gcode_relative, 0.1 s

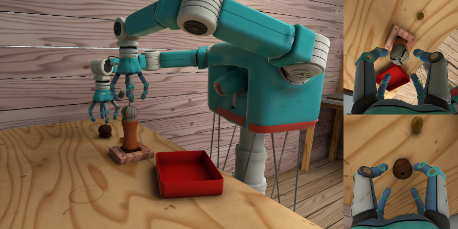R 572 -229 82, 0 0 -100, 99 17 0, 73, tips 0 -43 123, 43 0 123, 0 43 123, -43 0 123. L 486 0 211, 0 0 -100, 0 -100 0, 72, tips 0 43 123, 43 0 123, 0 -43 123, -43 0 123. Camera 572 834 349, -26 -94 -24, -96 27 1

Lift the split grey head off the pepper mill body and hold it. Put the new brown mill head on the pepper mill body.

T1 G91 G1 X0.0 Y0.0 Z0.0 A0.0 B0.0 C0.0 S73.2
T2 G91 G1 X0.0 Y0.0 Z0.0 A0.0 B0.0 C0.0 S72.6
